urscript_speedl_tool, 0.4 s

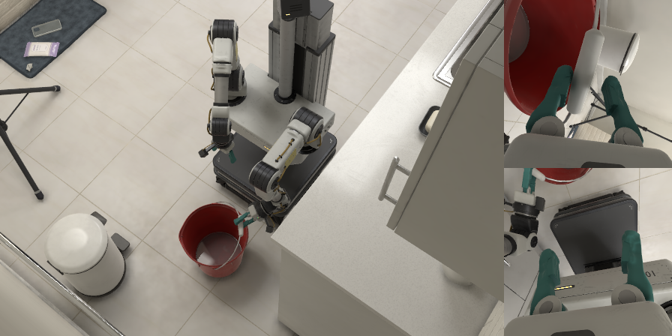R -151 1930 1072, 0 100 0, -80 0 61, 72. L -101 2218 913, -83 44 -35, -45 -89 -5, 34. Camera 2564, -2 89 46, 100 2 0

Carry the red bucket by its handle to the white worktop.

speedl(in_tool([0.000, 0.000, 0.000, 0.00, 0.00, 0.00]), a=5) # right
rq_move(0) # right
speedl(in_tool([-0.022, 0.114, 0.077, 0.11, -0.05, 0.08]), a=5) # left
rq_move(135) # left
